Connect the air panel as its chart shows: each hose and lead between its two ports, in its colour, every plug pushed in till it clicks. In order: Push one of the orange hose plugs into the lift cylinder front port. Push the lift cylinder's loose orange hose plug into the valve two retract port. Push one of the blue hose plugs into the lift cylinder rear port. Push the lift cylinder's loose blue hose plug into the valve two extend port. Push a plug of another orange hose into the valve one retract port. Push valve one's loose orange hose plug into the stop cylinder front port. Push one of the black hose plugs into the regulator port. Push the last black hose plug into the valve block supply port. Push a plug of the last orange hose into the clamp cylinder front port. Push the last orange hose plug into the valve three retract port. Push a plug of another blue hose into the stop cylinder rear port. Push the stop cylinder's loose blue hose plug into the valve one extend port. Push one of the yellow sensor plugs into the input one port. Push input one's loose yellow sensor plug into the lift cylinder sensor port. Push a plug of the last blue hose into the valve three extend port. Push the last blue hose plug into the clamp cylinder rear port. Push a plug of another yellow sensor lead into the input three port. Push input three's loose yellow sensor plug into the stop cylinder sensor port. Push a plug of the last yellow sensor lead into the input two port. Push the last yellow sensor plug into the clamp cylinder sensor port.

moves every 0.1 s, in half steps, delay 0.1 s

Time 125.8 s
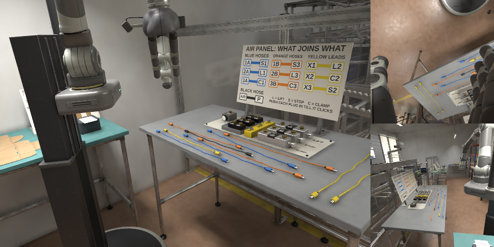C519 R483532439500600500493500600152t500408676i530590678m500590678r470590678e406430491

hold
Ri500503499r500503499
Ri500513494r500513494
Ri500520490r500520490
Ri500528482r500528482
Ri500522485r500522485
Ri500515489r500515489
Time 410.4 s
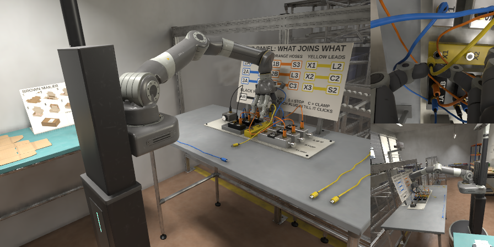C519 R600613581506599488421497439005t500483659i530603674m500511661r470595676e508519549

hold
R497498502
R491504504
R479512508
R469510506
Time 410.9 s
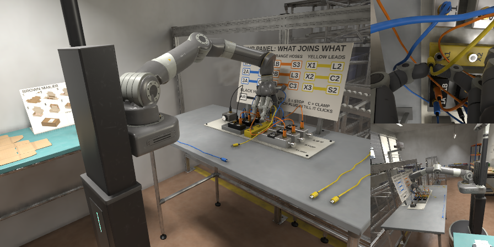C519 R599615582505599488420497440005t500483659i530603674m500511661r470595676e510522549

R469504496
R474500482
R481498474
R494498472
R507500470
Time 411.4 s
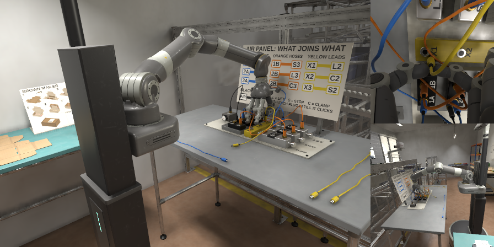C519 R592616579505599489420497440005t500483659i530603674m500511661r470595676e502516551

R518500474
R523498480
R516488491
R502480503
R489482536
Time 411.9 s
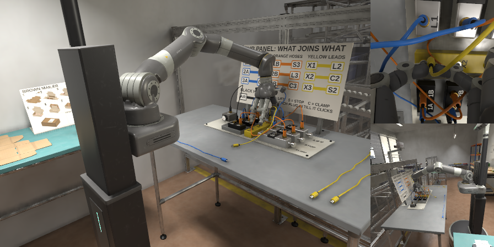C519 R596615574505599489420497440005t500483659i530603674m500511661r470595676e505515550

R479490563
R484498549
R493500518
R500500497
R502500499
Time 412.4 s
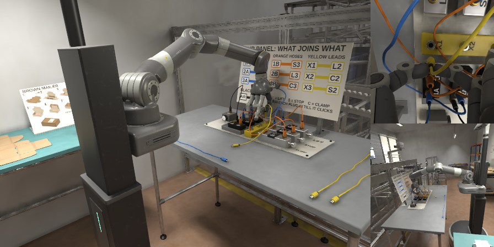C519 R593613583505599488420497440005t500483659i530603674m500511661r470595676e504517551

hold
hold
R507498490
R513498480499498498500
R516500478
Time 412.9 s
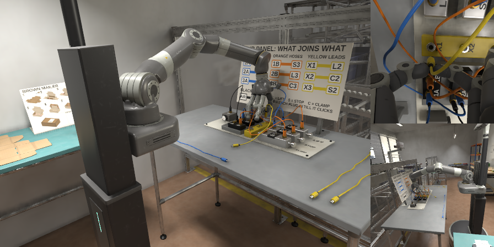C519 R594613582505599488420497440005t500483659i530603674m500511661r470595676e504517551

R513500480
R509506488
R505512496
R500514500
R500512500
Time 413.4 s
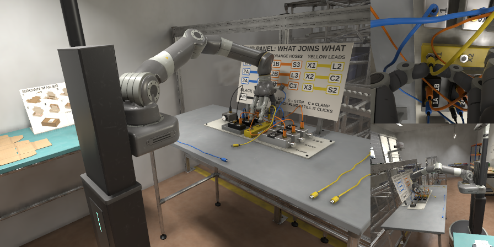C519 R597614578506599488421497439005t500483659i530603674m500511661r470595676e505517550

R500512500
R500512500
R500510500
hold
hold
R499512498500500500500
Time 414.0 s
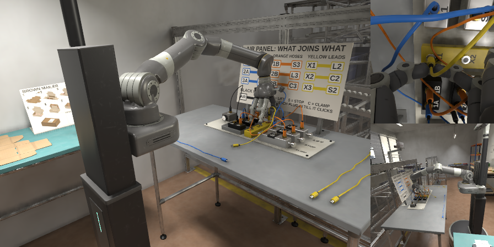C519 R597616579506599488421497439005t500483659i530603674m500511661r470595676e506519550

R499516498
R499520498
R500522500
R500524500
R500520500
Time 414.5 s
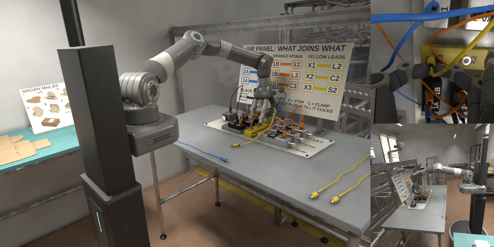C519 R597618578507599488421498439006t500483658i530603674m500512661r470595676e505519551

hold
hold
R497510500
R497504500
R498502501
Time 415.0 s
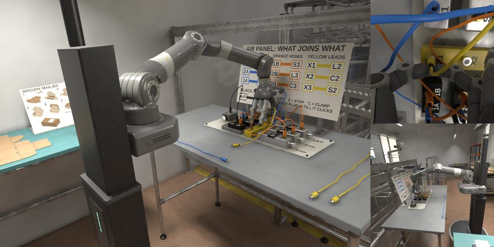C519 R597618578507599488421498439006t500483658i530603674m500512661r470595676e505519551

hold
hold
R498500501t500519488i500507496m500471479r500503499
R498498501t500510494i500509494m500485489r500514493
Rt500499498i500515489m500502497r500518490
R498496501t500495499i500513490m500509498r500522486
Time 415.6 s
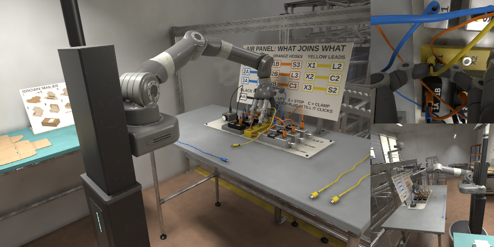C519 R597618578506599488421497439005t500483659i530606671m500511661r470602673e506519551

Rt500494500i500511492m500510499r500519487
Rr500512491
R500500497t500498500m500503500r500506495
Ri500505496
R502500499i500505495m500499500
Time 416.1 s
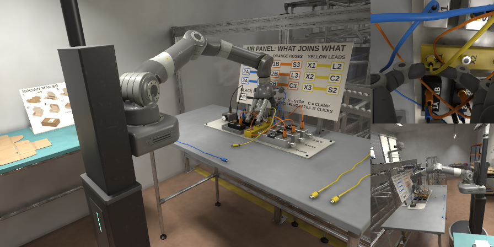C519 R597617578506599488421497439020t500477658i530618663m500521660r470623658e505519551

R502498499t500496500i500505495m500503500r500501499
R497492502503500498500i500505496
R492480509507500492500i500503497
R487462512512500486500
R485450514518500481500i500505496
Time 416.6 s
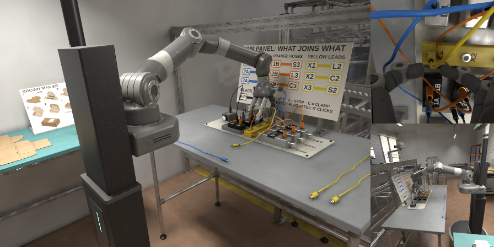C519 R596614580510599492421503439026t500474657i530619662m500523660r470624657e503516551

R489438508526498475500i500508493
R492430503530498473500
R494426499528498477500i500504496
R497424500524498482500
R499424498517498490500
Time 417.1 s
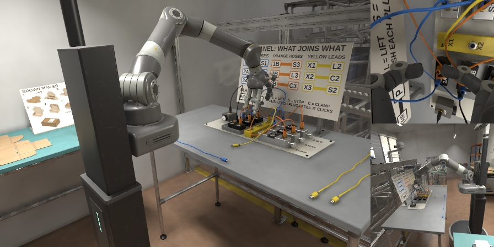C519 R594596582532593516426535443027t500473657i530625657m500524660r470624657e486494548

R495424496509498496500
R491426494504498502500
R488430491500498507500
R492444489499498508500
R494462495498498507500
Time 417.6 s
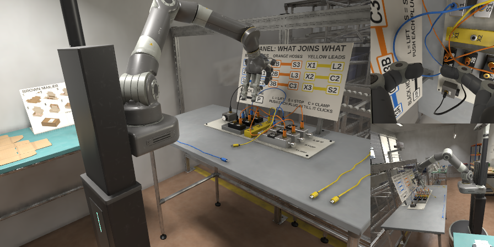C519 R592576580532592523427540444027t500473657i530625656m500524660r470624657e480481539

R498484497
R500496500
hold
hold
R492498493496498505500
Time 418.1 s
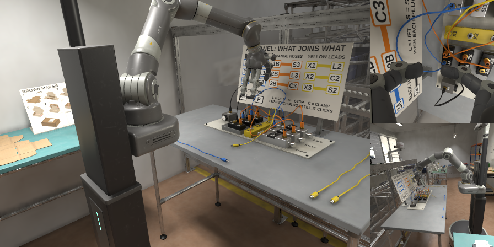C519 R591572580530593523427538443027t500473657i530625656m500524660r470624657e480480537

R484496485491494512500
R470494470484496519500
R459494458481502524500
R454496452484518522500
R452500446489534518500
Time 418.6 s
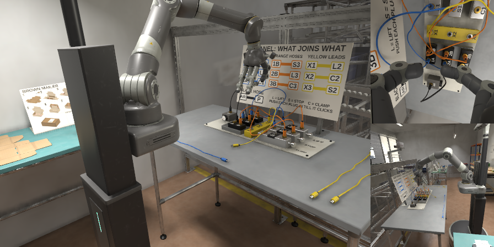C519 R583571572516598512422520440027t500473658i530625656m500524660r470625657e481479536

R452504446494548512500
R454506445496556508500
R452506446498560507500
R455504446498560507500
R455506446498560507500
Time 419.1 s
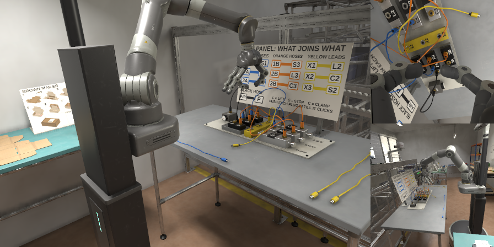C519 R570572557510600502402510484027t500473658i530625656m500524660r470625657e472475535

R455506446499560506500
R455504446499560506500
R455504446499560506500
R458508447499560506500
R460512450501560504500
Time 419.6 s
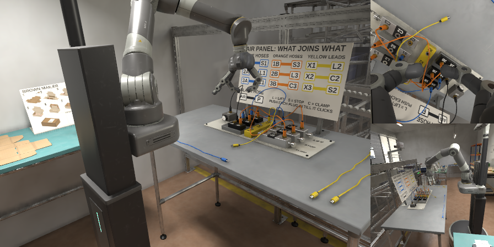C519 R558574542505600499409505541027t500473658i530625656m500524660r470625657e462472532

R466522458502560506500
R474536469502560506500
R486552481502558503500
R493564490502558503500
R495572494502552503500
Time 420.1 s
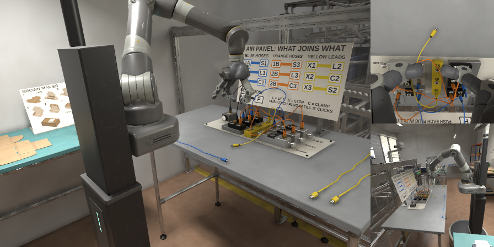C519 R550584534501600500447501585027t500473658i530625656m500524660r470625657e459473535

R496580495504540502500
R496588495503526500500
R496592495502514499500
R496590495
R496580495500500500500
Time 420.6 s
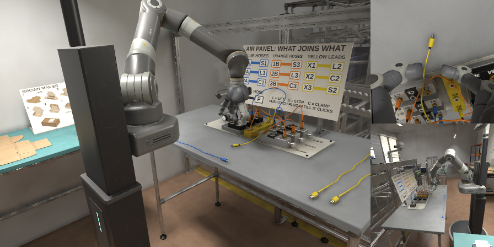C519 R549608532499600501474499596027t500473658i530625656m500524660r470624657e467484545

R496560495
R498536497
R497516500
R500504500502500499500
R500500500
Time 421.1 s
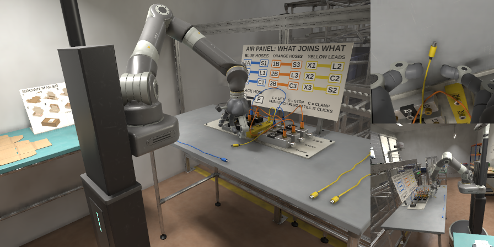C519 R549619532499600501473499596027t500473657i530625656m500524660r470625657e473490549

hold
R500502500t500499500m500502500
R498518501500504500500
R497538500500508500500
R497552500500508500500
R497556500
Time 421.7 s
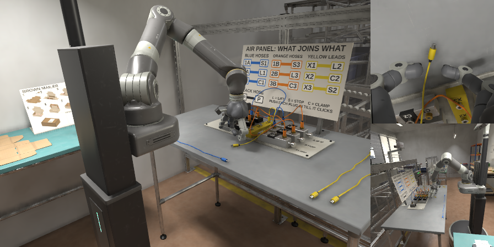C519 R548624532499600502476498597029t500473657i530625656m500525660r470625657e474492550

R499544498500502500500
R500526500
R500510500
R500502500
hold
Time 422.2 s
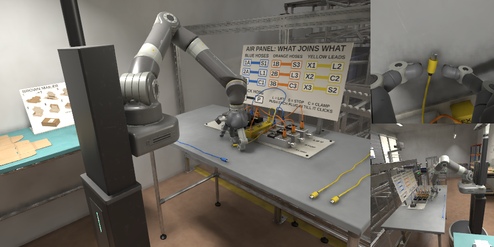C519 R548634532499600501479498598029t500473657i530625656m500525660r470625657e479498553

Rt500505500m500496500
hold
Rm500495500
Rt500503500m500495500
Rt500503500m500495500
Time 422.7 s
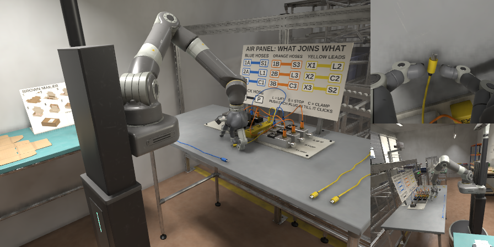C519 R548634532499600502479498598021t500477657i530625656m500521660r470625657e479498553

Rm500495500
Rt500503500m500495500
Rt500503500m500495500
Rt500504500m500495500
Rt500501500m500500501
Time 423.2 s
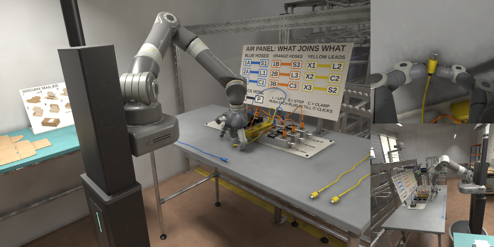C519 R548633532499600502479498598011t500480658i530625656m500514660r470625657e479498553

Rt500506496i500497503m500490494r500497503
Rt500512492i500493506m500480486r500493506
Rt500517489i500493506m500472480
Ri500492506m500474482r500492506
Rt500517491i500492506m500474483r500492506
